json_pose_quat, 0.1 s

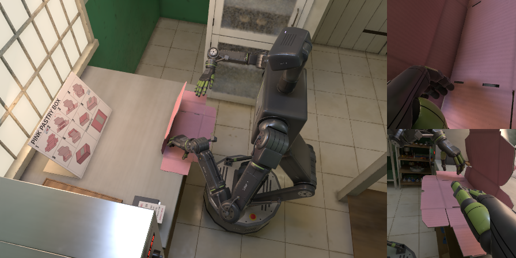R 323 -265 834, -38 49 -79, 45 84 30, 28, tips 55 104 74, 26 141 100, 4 153 102, -17 145 98, -40 123 85. L 415 147 830, 22 13 -97, -69 73 -6, 69, tips 15 -5 124, 21 -89 126, 4 -89 126, -13 -89 122, -28 -91 108. Base. Camera 252 847 2075, 8 -56 -83, -98 -21 4
{"right": {"position": [0.323, -0.265, 0.834], "rotation": [0.247, -0.187, -0.927, -0.213], "gripper": 0.028, "thumb": [0.055, 0.104, 0.074], "index": [0.026, 0.141, 0.100], "middle": [0.004, 0.153, 0.102], "ring": [-0.017, 0.145, 0.098], "little": [-0.040, 0.123, 0.085]}, "left": {"position": [0.415, 0.147, 0.830], "rotation": [0.126, -0.370, 0.920, 0.019], "gripper": 0.069, "thumb": [0.015, -0.005, 0.124], "index": [0.021, -0.089, 0.126], "middle": [0.004, -0.089, 0.126], "ring": [-0.013, -0.089, 0.122], "little": [-0.028, -0.091, 0.108]}, "base": [0.000, 0.000, 0.000]}

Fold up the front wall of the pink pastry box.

{"right": {"position": [0.289, -0.237, 0.816], "rotation": [0.184, -0.150, -0.942, -0.239], "gripper": 0.027, "thumb": [0.055, 0.105, 0.074], "index": [0.027, 0.143, 0.097], "middle": [0.004, 0.153, 0.103], "little": [-0.040, 0.123, 0.084]}, "left": {"position": [0.417, 0.114, 0.831], "rotation": [0.153, -0.295, 0.943, 0.012], "middle": [0.004, -0.088, 0.126]}}
